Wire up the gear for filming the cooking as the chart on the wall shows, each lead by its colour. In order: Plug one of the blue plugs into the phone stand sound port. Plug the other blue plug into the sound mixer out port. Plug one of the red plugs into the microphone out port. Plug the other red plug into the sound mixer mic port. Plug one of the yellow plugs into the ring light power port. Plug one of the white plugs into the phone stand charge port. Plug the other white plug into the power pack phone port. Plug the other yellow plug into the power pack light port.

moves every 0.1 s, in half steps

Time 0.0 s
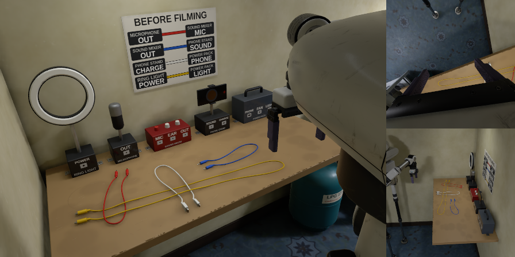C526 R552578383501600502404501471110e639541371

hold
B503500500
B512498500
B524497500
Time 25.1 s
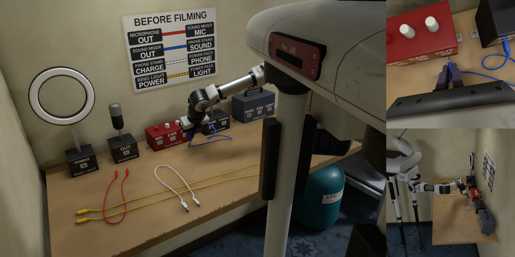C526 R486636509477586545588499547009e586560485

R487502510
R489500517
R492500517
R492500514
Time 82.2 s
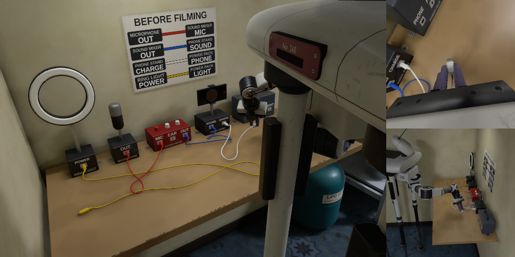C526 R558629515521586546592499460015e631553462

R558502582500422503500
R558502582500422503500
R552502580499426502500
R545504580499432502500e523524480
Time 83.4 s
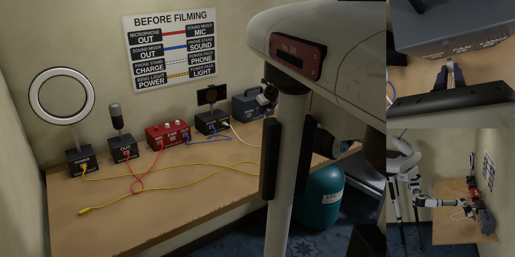C526 R572635554476586545588500547015e640566458

R480502493
R464506488
R461508485
R473506489502500501500
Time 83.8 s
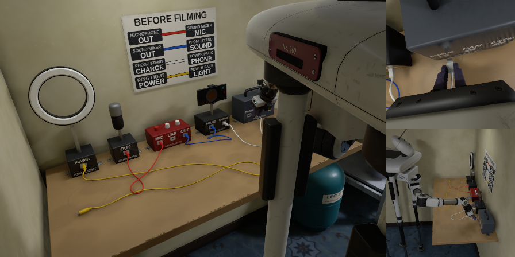C526 R566636552476586545588500547015e638565460

R482502501
R486500512
R488500516
R491500516
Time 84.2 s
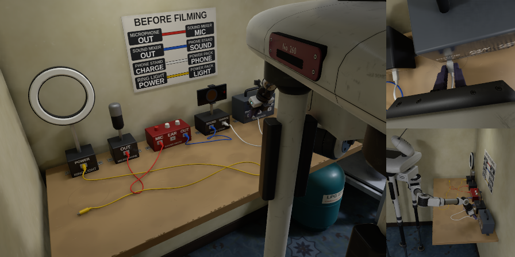C526 R563636553476586546588500547015e636566462

hold
hold
hold
R496500509
R493500512
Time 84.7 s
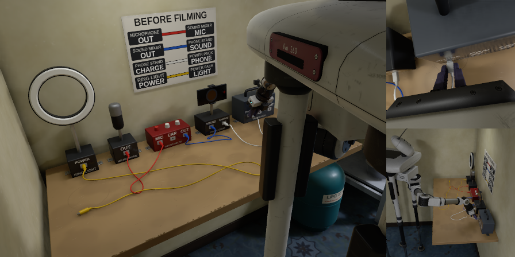C526 R563636554476586545588500547015e635566462

R489500517
R486500522
R489500517
hold
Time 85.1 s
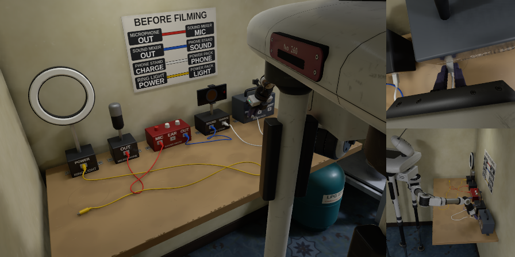C526 R562636555477587544588500547015e634566464

hold
R495500506
R498500499
R500500497
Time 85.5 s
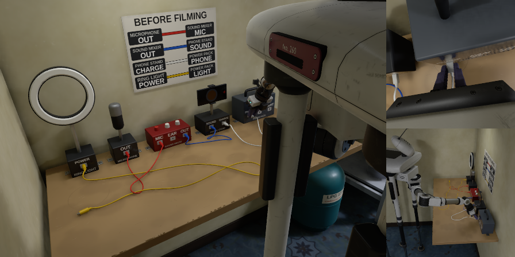C526 R562636555476586545588499547015e635566463

hold
hold
R498500499499500502515
hold
R500500497
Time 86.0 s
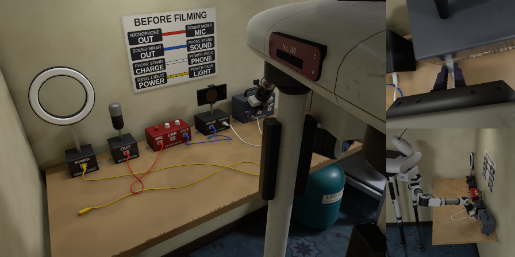C526 R562636555476586546588500547015e635566463

hold
hold
R500500500
R504490495
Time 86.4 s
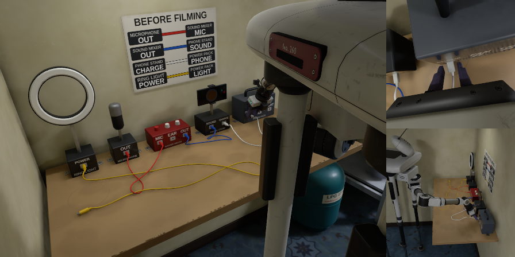C526 R562636554476586545588500547030e635566463

R508472486
R509452469501504498500
R506438449500514500500
R489444432500530500500e511452473
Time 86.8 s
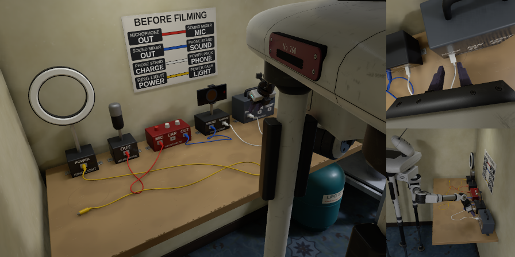C526 R563627548478585547590500543030e638559458

R465470421498548499500e491472498
R446492416500560500500e469474521
R439500415501566498500e446474542
R438502413501566498500e434500557
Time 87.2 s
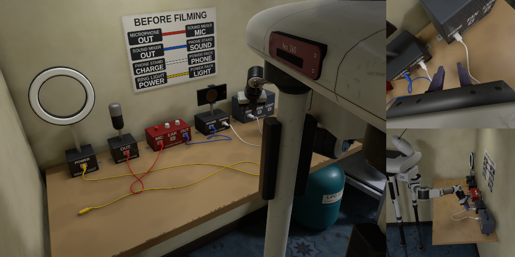C526 R552623529501585552600500498030e633553461

R436502413500568500500e419512567
R436502413500568500500e401504568
R435502410498568499500
R436502409498568499500
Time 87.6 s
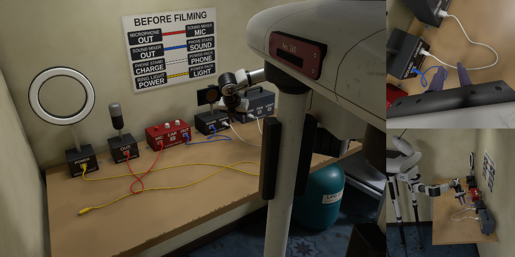C526 R538623510525585546587500451030e614554474

R434502409497570500500e374488543
R434502409496572502500
R432500408496572502500
R429502408496572502500e392492513
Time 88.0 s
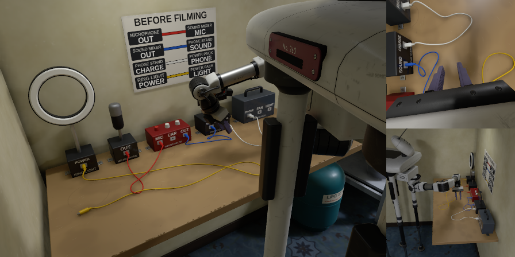C526 R523623491543587525551500414030e588553482

R426502409498572503500e395486503
R422500411500574503500
R419500415500576500500
R415502420500578497500
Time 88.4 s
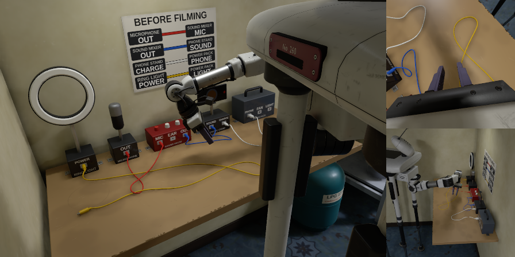C526 R508624475549587503505500400030e567553483

R414502422500578497500
R411502425498578496500
R408502430498578496500
R404502434498578496500
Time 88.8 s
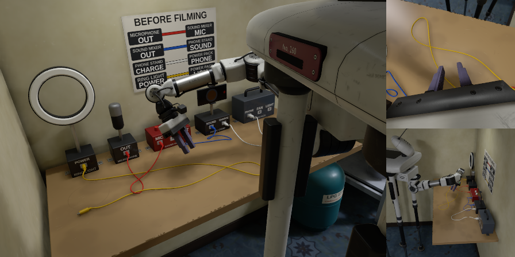C526 R486624458543585471444500417030e551558481

R402502438498578499500
R399502441500578500500
R398502445500578500500e472520494
R397502447500578500496e476518495
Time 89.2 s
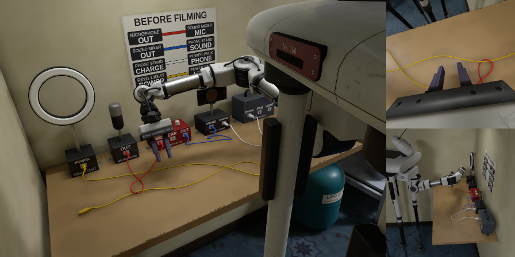C526 R465624446522585451408501461030e541561479

R396502448499580502500
R396502448502580501500
R396502448502578501500
R396502448502578501500
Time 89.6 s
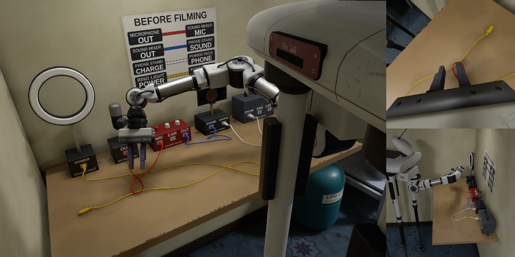C526 R442625435492585448402502517026e536561476

R396502448502580501500
R398504450502578501500
R399510448502574504500
R407524447502562504500
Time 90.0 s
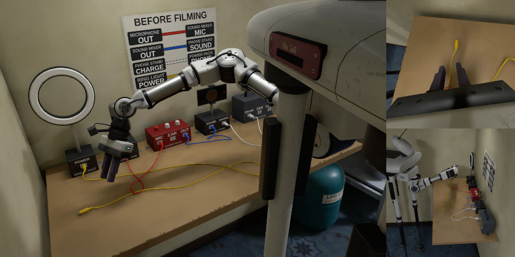C526 R421626424466585460425501566026e526553469

R420538447502548501500
R438542455502532501500
R459536468502520501500
R478524483502512501500
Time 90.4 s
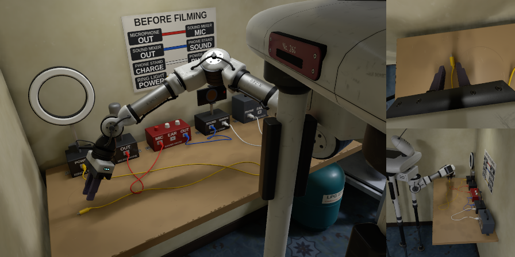C526 R409634415458585468441501581026e514551458

R489510494
hold
hold
hold
R497512498
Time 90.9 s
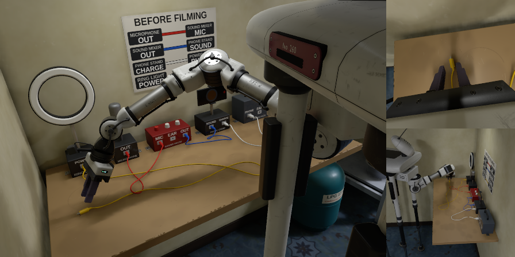C526 R408635415457585469442501582026e513550456

R494526495
R490538493
R488542493501498498500
R489536494
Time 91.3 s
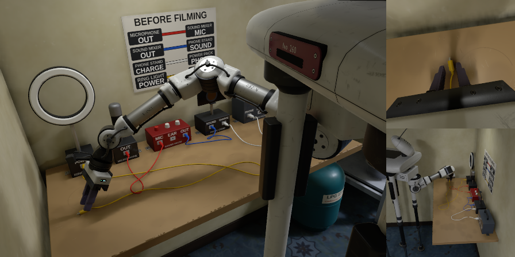C526 R406643414458585469441501581026e510555455

R494526495
R496512499
hold
hold
R501500498500500500473
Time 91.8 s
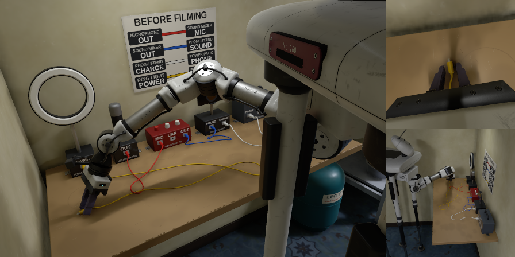C526 R405645413458585469441500581026e508558454

hold
R500500500
hold
hold
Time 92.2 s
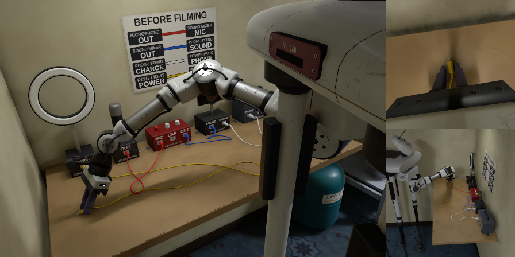C526 R405645413458585469441500581012e508557454

hold
hold
hold
R500478500500494500500
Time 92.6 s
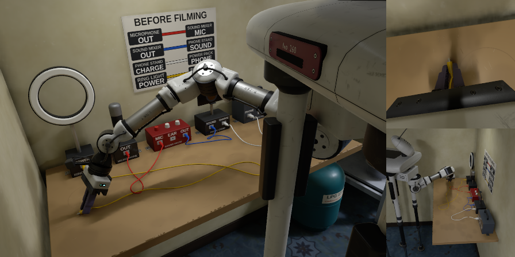C526 R405645413458585469441501581011e508558454

R502454501500488500500
R511428508500484500500
R524416518500484500500
R551436536500486500500
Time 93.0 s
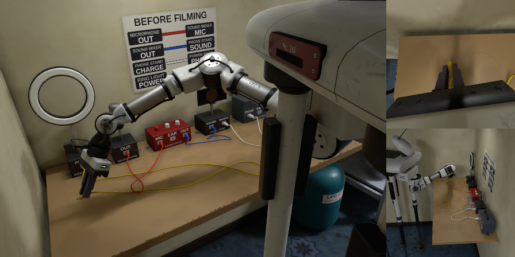C526 R407632415461585465434500575011e512553457

R576470553498490499500
R587492567497494498500
R589500568497494498500
R592502568498494499500
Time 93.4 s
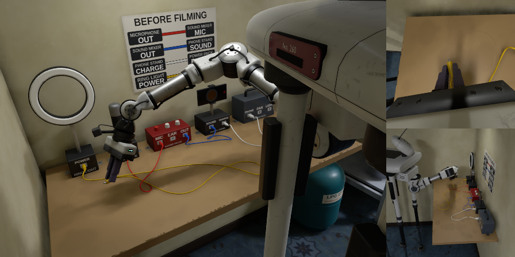C526 R427628429464585462429501570011e529549468

R593502566498494499500
R592504568498494499500
R590504566497496498500e591512542
R590504566497500498500e598526542
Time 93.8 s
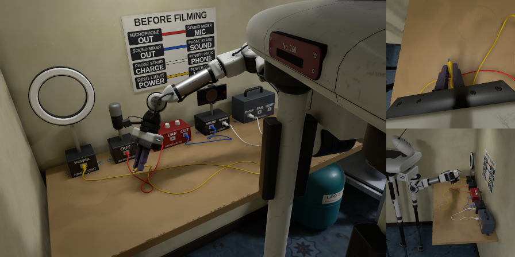C526 R447628442466585460427503568011e548548478

R590502566498504499500e605522534
R590502566500508497500
R590502566500510497500
R589502568498514499500e602498505
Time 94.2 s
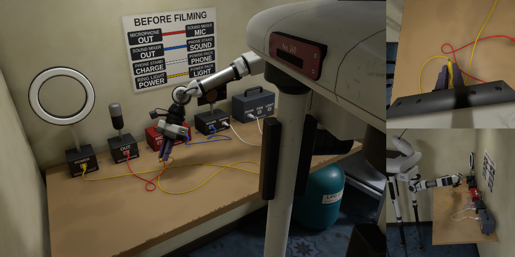C526 R467629456464585462431504573011e570550482

R589502568497518498500e609518505
R592502568497522498500e608516497
R590502566498524499500e604504486
R590500566498528499500
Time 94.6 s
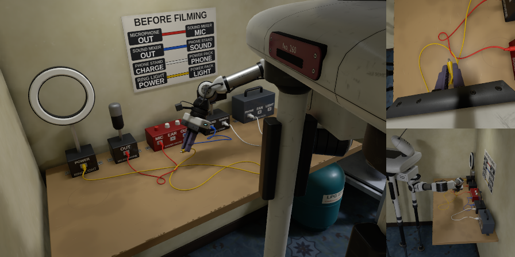C526 R486629470458585467445505583011e593552481

R589500568500530497500
R589502568500532497500
R590502566498534499500e588494461
R591502569498538499500e593516460
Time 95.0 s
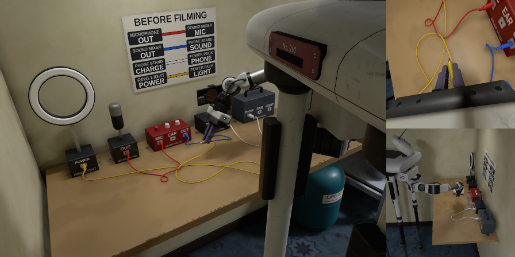C526 R506629484452585477467507594011e612549473

R591502569498538499500e586516457
R589502568497540500500
R589502568497540500500
R592502568498540499500
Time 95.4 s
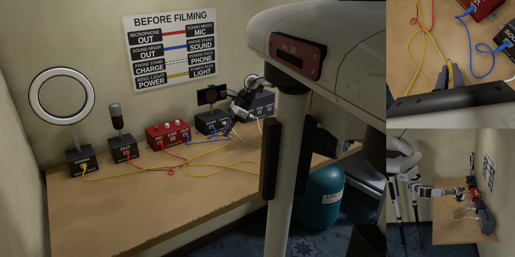C526 R526629498447584490496509600011e629551463

R591502569498540499500
R591502569498540499500
R591502569498540499500e539496459
R592500568500540500500
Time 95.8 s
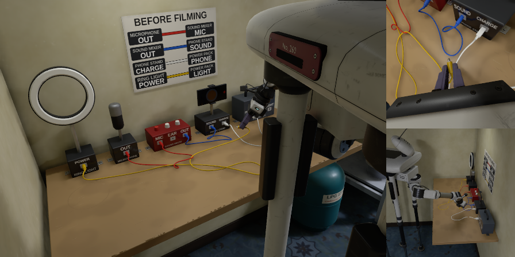C526 R545630512447585505525510596011e638549453

R592502568500538500500
R591502569497538500500
R591500569497538500500
R592500568500536500500
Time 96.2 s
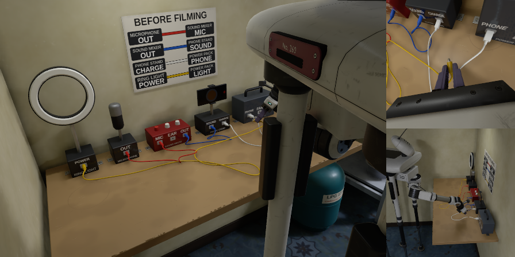C526 R565630526450584519551511585011e642548447

R593500569500534500500
R591502569499534502500
R591502569499534502500e508512496
R591502569500534500500e507516500
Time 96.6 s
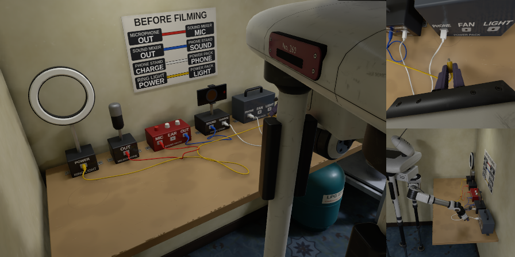C526 R583630539454584529568513572011e645550445

R593502569500532500500e504516505
R591502569500532500500
R580504573500530500500
R542516580500524500500
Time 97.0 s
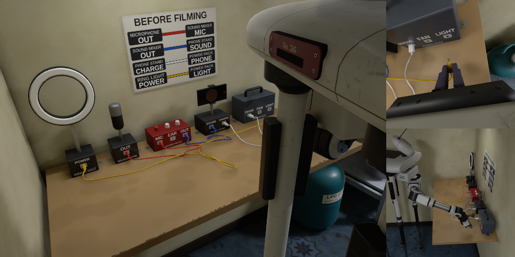C526 R603631555462584539584514553011e644553448

R504526581500516500500
R482526567500510500500
R479518544501508498500
R486508522
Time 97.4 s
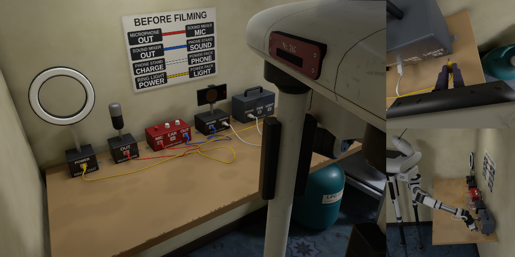C526 R601636567465584541587514547011e637559459

hold
hold
hold
hold
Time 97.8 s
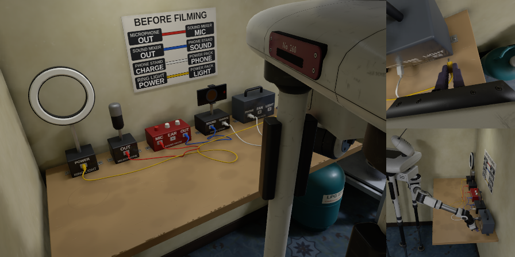C526 R601636568465584542588513546011e636559459

R484504495
R467508490497500500500
R463508489
R472506494
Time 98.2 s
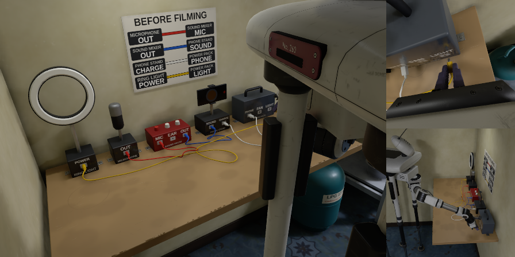C526 R595637567465585541588514546011e635557460

R482504504
R486502512
R489500514
R492500514
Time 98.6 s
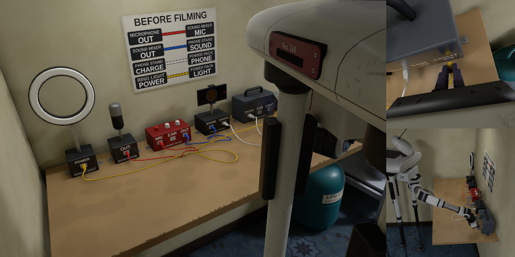C526 R592637568465585540588514546011e633558462

R493500512
hold
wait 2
R496502509
R493502512
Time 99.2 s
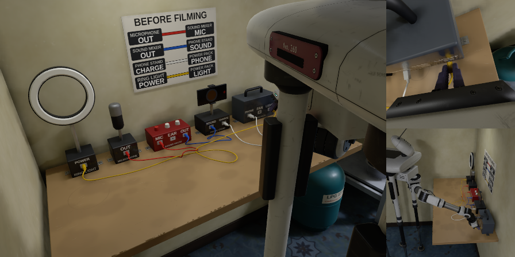C526 R592637569465585540588514546011e632558463

R491502518
R487502523
R490502520
hold
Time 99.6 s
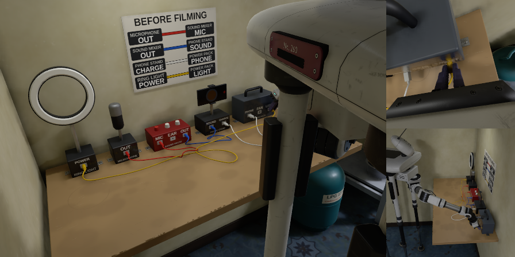C526 R591637570466586538587514546011e631559465

hold
R497502508
R501502498
R502502497
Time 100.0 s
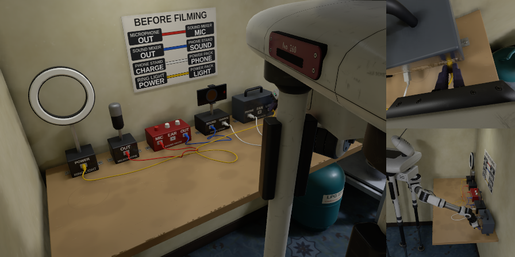C526 R591637570465585540588514546011e632558464

hold
hold
R500502497498500499515
hold
hold
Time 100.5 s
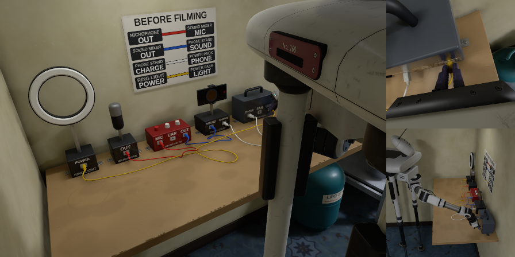C526 R591637570466585541588513546011e632558464

hold
hold
hold
hold
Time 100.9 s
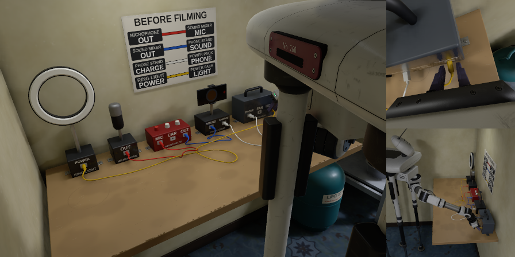C526 R591638570466585540588514546026e632558463

hold
R504488495500498500500
R508470486500496500500
R515446474502496501500
